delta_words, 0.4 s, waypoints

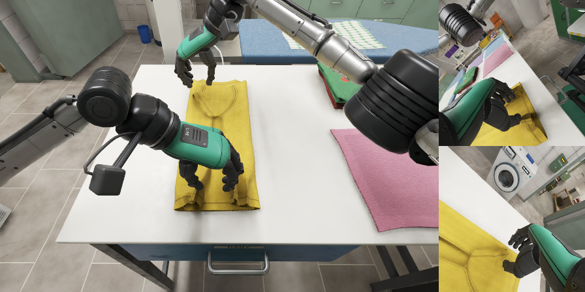R -53 306 477, 8 99 10, -100 8 4, 35, tips 15 22 124, 21 71 125, 4 71 125, -12 72 122, -28 74 109. L -12 337 193, 7 100 1, -100 7 -2, 34, tips 15 -23 124, 21 -72 125, 4 -71 125, -12 -72 122, -28 -74 110. Base. Head 0 42. Camera 1282, 0 76 65, 100 0 0

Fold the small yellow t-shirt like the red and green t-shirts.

R right 73 up 27 near 8 tipnear 3 cw 25 tipleft 4 open 1t500500500i500500500m500500500r500500500l500500500 L left 79 up 43 away 60 tipnear 1 ccw 20 tipleft 3 open 1t500500500i500500500m500500500r500500500l500500500 B500500500
